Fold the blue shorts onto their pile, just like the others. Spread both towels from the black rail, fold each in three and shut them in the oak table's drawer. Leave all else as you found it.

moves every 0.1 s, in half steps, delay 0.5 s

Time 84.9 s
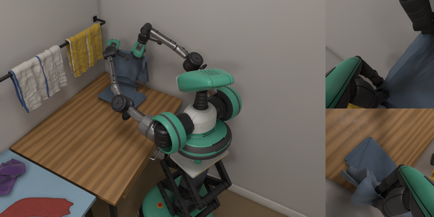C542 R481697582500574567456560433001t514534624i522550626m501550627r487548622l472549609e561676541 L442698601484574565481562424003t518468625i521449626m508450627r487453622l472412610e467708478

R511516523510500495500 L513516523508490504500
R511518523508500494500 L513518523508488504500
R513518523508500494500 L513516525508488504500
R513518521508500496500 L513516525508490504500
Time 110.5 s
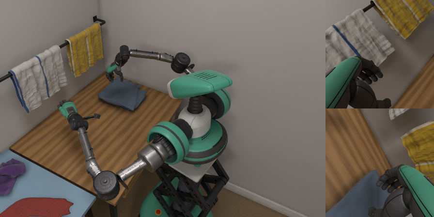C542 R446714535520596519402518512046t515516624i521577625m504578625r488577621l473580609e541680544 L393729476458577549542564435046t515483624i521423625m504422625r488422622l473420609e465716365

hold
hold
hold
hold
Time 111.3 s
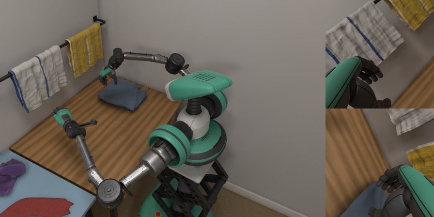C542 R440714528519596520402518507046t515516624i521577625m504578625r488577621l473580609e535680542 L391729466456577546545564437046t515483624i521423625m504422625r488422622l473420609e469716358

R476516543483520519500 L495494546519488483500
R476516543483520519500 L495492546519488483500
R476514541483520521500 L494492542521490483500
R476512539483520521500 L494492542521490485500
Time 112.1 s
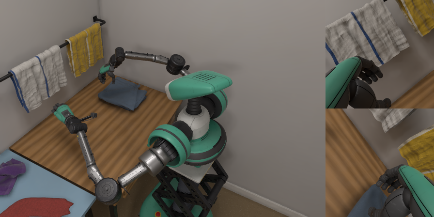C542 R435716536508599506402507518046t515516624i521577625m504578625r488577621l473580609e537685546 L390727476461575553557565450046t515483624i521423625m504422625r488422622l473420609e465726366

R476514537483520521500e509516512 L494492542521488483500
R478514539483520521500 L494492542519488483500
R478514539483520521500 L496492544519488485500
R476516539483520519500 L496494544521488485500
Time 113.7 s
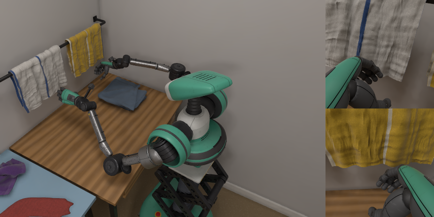C542 R414727568443576469434481573046t515516624i521577625m504578625r488577621l473580609e543704555 L386723515469550581591540509046t515483624i521423625m504422625r488422622l473420609e465751416

R512508545481520521500 L515512547517492487500e506488532
R513508547481522521500 L515512547517492487500e506488532
R512508543481522521500 L515512547517490485500e504486532
R510508543483522521500 L515514547517490485500e504484532
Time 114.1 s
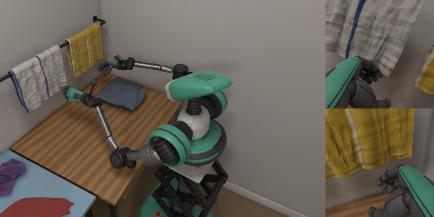C542 R416728578428562469449483584046t515516624i521577625m504578625r488577621l473580609e549708559 L390725525468542585593529521046t515483624i521423625m504422625r488422622l473420609e471754428

R510508543483522521500 L515512547517490487500e504482534
R510506540483520521500 L514510543515492487500e506480532
R507504526489512513500 L510506528510494491500e503486520
R502500508
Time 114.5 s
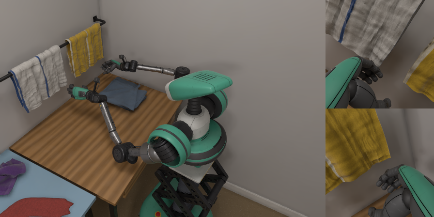C542 R418729589415545472464490593046t515516624i521577625m504578625r488577621l473580609e552713561 L393727536466534588594516530046t515483624i521423625m504422625r488422622l473420609e472752435

hold
hold
hold
hold
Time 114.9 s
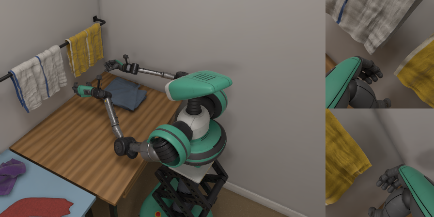C542 R420730598406528481479499598046t515516624i521577625m504578625r488577621l473580609e553722560 L395730546463527589593502538046t515483624i521423625m504422625r488422622l473420609e473748442

R494496506 L492500506
R489490513 L483500513e488478507
R485486515500500502500 L479500515e484472509
R485486515 L477502515e489472511
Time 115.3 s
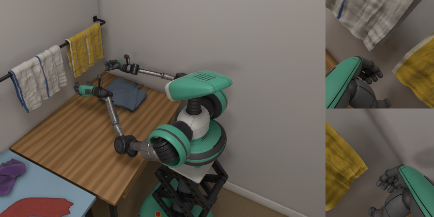C542 R421730599405526482481500598046t515516624i521577625m504578625r488577621l473580609e553722559 L396730547462526589592500539046t515483624i521423625m504422625r488422622l473420609e473747443

R485488515 L479502515e493474514
R485486515 L481498515500502500500
R487488515 L481500515
R489486515 L481500515
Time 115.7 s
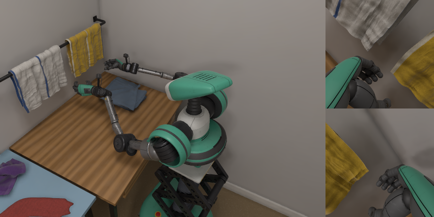C542 R419729601405526482481500598046t515516624i521577625m504578625r488577621l473580609e551721559 L394730549462526589592500539046t515483624i521423625m504422625r488422622l473420609e472745444

R493488510
hold
hold
L500500500
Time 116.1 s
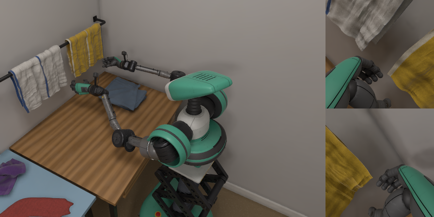C542 R416727605405525482481500598046t515516624i521577625m504578625r488577621l473580609e545717556 L389731552463526589592500538046t515483624i521423625m504422625r488422622l473420609e470739447

hold
hold
R500490498 L500490500
R500478498 L500480500
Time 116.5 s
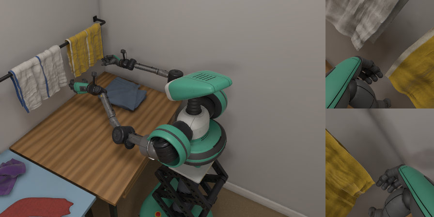C542 R414725606405526482481500598046t515516624i521577625m504578625r488577621l473580609e541714553 L387731554463526589592500538046t515483624i521423625m504422625r488422622l473420609e470736450

R500472498 L502476500
R500474498 L502478500
R500476498 L500478500502498500500
R500476498 L498476502
R500476498 L500478502
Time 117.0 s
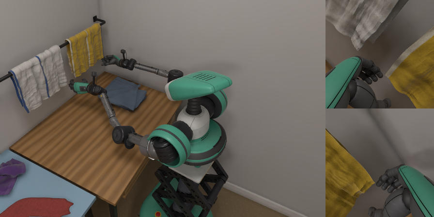C542 R414725606405526482481500598046t515516624i521577625m504578625r488577621l473580609e541714553 L387731554463526589592500538046t515483624i521423625m504422625r488422622l473420609e470736450

R500476498 L500480500
R502484498 L500486500
hold
hold
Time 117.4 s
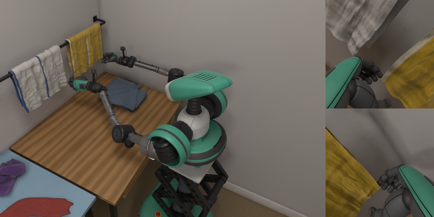C542 R414719606405526482481500598046t515516624i521577625m504578625r488577621l473580609e541711553 L387726554463526589592500539046t515483624i521423625m504422625r488422622l473420609e470734451

hold
Rt500503500i500497500m500497500r500498500l500498500 Lt500497500i500502500m500503500r500503500l500503500
Rt500505500i500495500m500495500r500496500l500495500 Lt500495500i500504500m500505500r500505500l500505500
R500498500i500495500m500495500r500496500 Lt500495500r500505500l500505500
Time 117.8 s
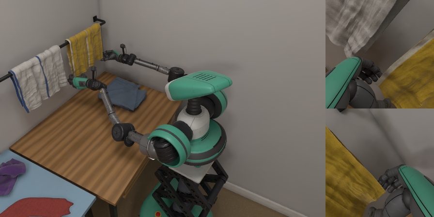C542 R414715605405526482481500598046t515516624i521577625m504578625r488577621l473580609e541710554 L387722555462525589592500539046t515483624i521423625m504422625r488422622l473420609e470732452

Rt500504500i500495500m500495500r500496500l500495500 Lt500496500i500504500m500505500r500505500l500505500
Rt500504500i500495500m500495500r500496500l500495500 Lt500496500m500505500r500505500l500505500
Ri500495500m500495500r500496500l500495500 Li500503500m500505500r500505500l500505500
Rt500504500i500495500m500495500r500496500l500495500 Lt500497500i500503500m500505500r500505500l500505500
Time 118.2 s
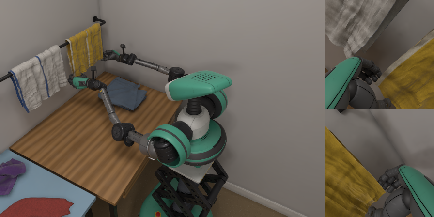C542 R414715605405526482481500598043t515518624i521575625m504576625r488576621l473578609e542710554 L387722555462525589592500539043t515482624i521424625m504424625r488424622l472422609e470732452

Rt500504500i500495500m500495500r499496500l500495500 Lt500496500i500503500m500505500r500505500l500505500
Rt500504500i500495500m500495500r499496500l500495500 Li500503500m500505500r500505500l500505500
Rt500504500i500495500m500495500r500496500l500495500 Lt500496500i500503500m500505500r500505500l500505500
Rt500504500i500495500m500495500r500496500l500495500 Lt500496500i500503501m500505500r500505500l500505500
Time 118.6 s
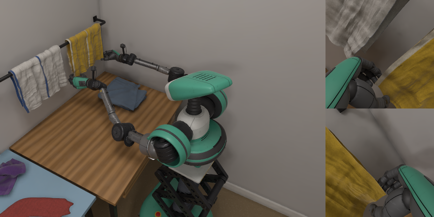C542 R414715606405526482481500598031t515523624i521568625m504569625r488571621l472572609e541710554 L387722555462525589592500539032t515477624i521428625m504431625r488431622l472429609e470732452

Rt500504500i500495500m500495500r500496500l500495500 Lt500496500i500503501m500505500r500505500l500505500
Rt500504500i500494500m500494500r500496500l500494500 Lt500496500i500504500m500505500r500505500l500505500
Rt500504500i500494500m500494500r500496500l500494500 Lt500496500i500506500m500505500r500505500l500505500
Rt499504500i500494500m500494500r500496500l500494500 Lt500496500i500506500m500505500r500506500l500505500
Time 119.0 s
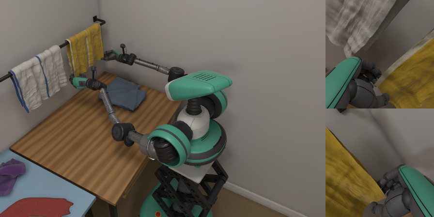C542 R414715606405526482481500598020t515527624i521562626m504563626r487566621l472565609e541710554 L387722555462525589592500539023t515473624i521432625m504437625r488437622l472435609e470732452

Rt499505500i500494499m500494499r500496500l500494500 Lt500496500i500506500m500505500r500506500l501505500
Rt500505500i500494498m500494499r500496500l501494500 Lt500496500i500506500m500505500r500506500l501505500
Rt500505500m500495500r500496500 Lt500495500i500506500m500505500r500505500l500505500
Rt500506500r500496500 Lt499495500i500506500m500505500
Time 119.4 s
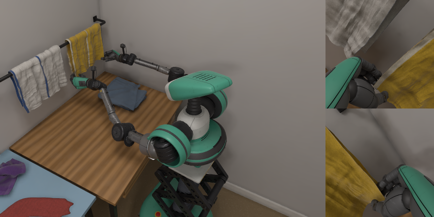C542 R414715606405526482481500598008t516532624i521555626m504556626r487560621l472558609e541710554 L387722555462525589592500539013t515468624i521436625m504443625r488443622l472442609e470732452

Rt500507499r500495500 Lt499495500i500507499l500502500
Rt501509497i499497499m500497498r500494500 Lt500493500i500508498
Rt502522491i498490496m500493496r500495500 Li500505499
Rt504534483i497483492m501490494 Lt502482494i499510497m501506497
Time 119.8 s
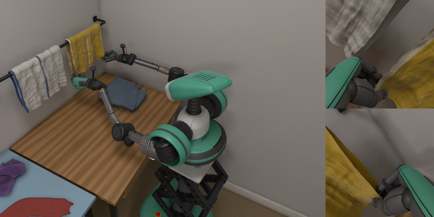C542 R414715606405526482481500598000t515536625i522550625m504548625r487555621l472551610e541710554 L387722555462525589592500539001t516463624i521444626m504450626r488451622l472448609e470732452

Rt505537481i498481491m502490494 Lt504470486i498517493m502509495
Rt505534482 Lt505461479i497522490m502512493
hold
Ri498480490
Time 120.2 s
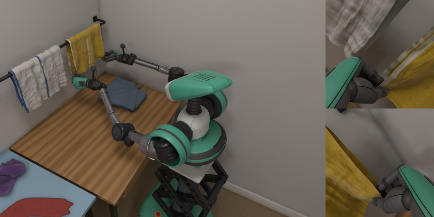C542 R414715606405526482481500598000t515538625i522550625m504548626r487549622l473549609e541710554 L387722555462525589592500539000t515462626i521449626m503451627r488453622l472451609e470732452

hold
hold
hold
Lt506465481
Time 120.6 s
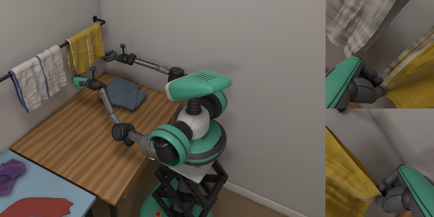C542 R414715606405526482481500598000t514542624i521551626m502547625r487547621l473549609e541710554 L387722555462525589592500539000t514460625i521449626m504452626r488453622l472451609e470732452

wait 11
B496500500
B486498500
L504496496500500502500 B472496500
B458494500
L514488493 B447493500
B442492500
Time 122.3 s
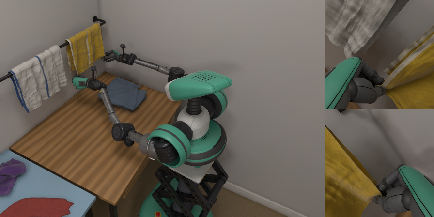C542 R414715606405526482481500598000t514542624i521551626m502546625r487547621l473549609e541710554 L387722555462525589592500539000t514458625i522449626m503453626r488453622l472451609e470732452

B442492500
R498502500 B447493500
B455494500
B466496500
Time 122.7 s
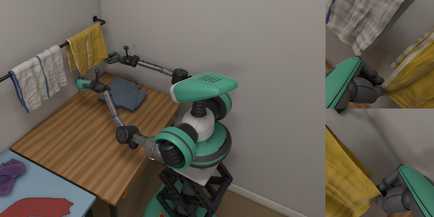C542 R422716601405526482481500598000t514542624i521551626m502546625r487547621l473549609e551710549 L395723550462526589592500539000t514458625i522449626m503453626r488453622l472451609e479732446

B481497500
hold
R490508505498500498500
hold
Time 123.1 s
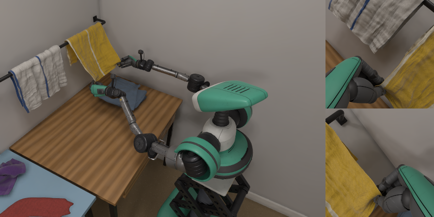C542 R446714588405525482481500598000t514542624i521551626m502546625r487547621l473549609e573710537 L419722537462525589592500539000t514458625i522449626m503453626r488453622l472451609e501732434

hold
hold
R506494498
hold
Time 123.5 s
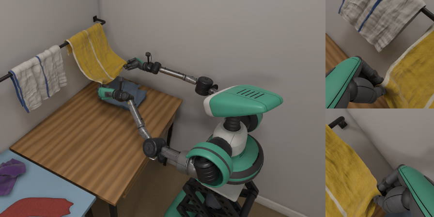C542 R455714583405525482481499598000t514542624i521551626m502546625r487547621l473549609e582710533 L428721532462525589592501539000t514458625i522449626m503453626r488453622l472451609e510732430

hold
hold
hold
hold
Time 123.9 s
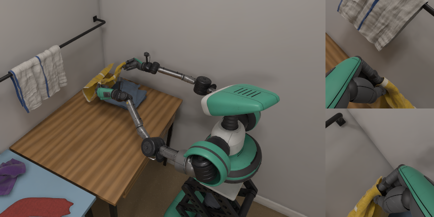C542 R454715584405526482481500598000t514542624i521551626m502546625r487547621l473549609e581710533 L426722533462525589592500539000t514458625i522449626m503453626r488453622l472451609e510732430

hold
hold
hold
hold
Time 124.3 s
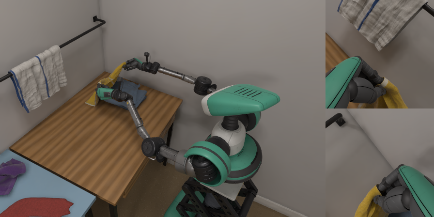C542 R454715584405526482481500598000t514542624i521551626m502546625r487547621l473549609e581710533 L426722533462525589592500539000t514458625i522449626m503453626r488453622l472451609e510732430

hold
hold
hold
R502476498500500502500 L502474500502500500500
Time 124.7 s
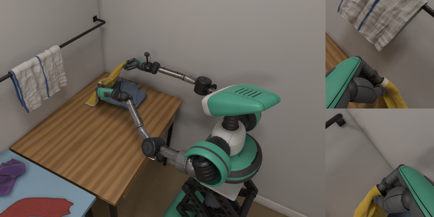C542 R454715584405526482481500598000t514542624i521551626m502546625r487547621l473549609e581710533 L427722533462525589592500539000t514458625i522449626m503453626r488453622l472451609e510732430

R506452498 L502450498
R508440496500500504500 L504438498504500502500
R508440494498500504500 L504440498
R506440496498500504500 L502440498504500502500
R506442498500500504500 L502442498504500502500
R504442496500500504500 L502442500504500502500
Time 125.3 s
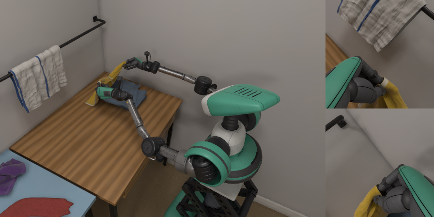C542 R454712584405525482481500598000t514542624i521551626m502546625r487547621l473549609e581709533 L427719533462524589592500539000t514458625i522449626m503453626r488453622l472451609e510732430

R506442496498500504500 L504440500
R506442494498500504500e504472500 L504440498504500502500e490466501
R506442496500500504500 L502440498e486462495
R506440496500500504500 L502440496504500502500e490462499
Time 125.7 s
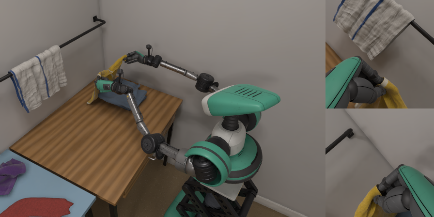C542 R456699583404522482481500598000t514542624i521551626m502546625r487547621l473549609e583705534 L427706533462522590592500539000t514458625i522449626m503453626r488453622l472451609e509727431

R506442496498500504500 L504442496e496466502
R512440493500500504500 L510440495504500502500
R518444491500500504500 L516442493
R520442491498500504500 L520438491504500502500
